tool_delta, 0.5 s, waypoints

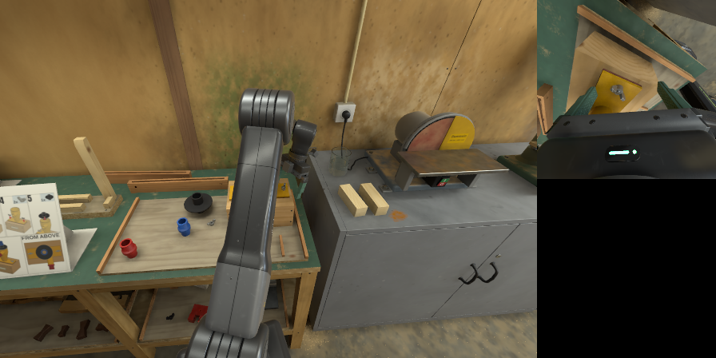R 72 580 708, -24 96 -16, 63 3 -78, 110. Base. Camera 729, 0 61 80, 100 0 0

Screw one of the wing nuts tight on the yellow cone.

R496484502493483492500 B500500500
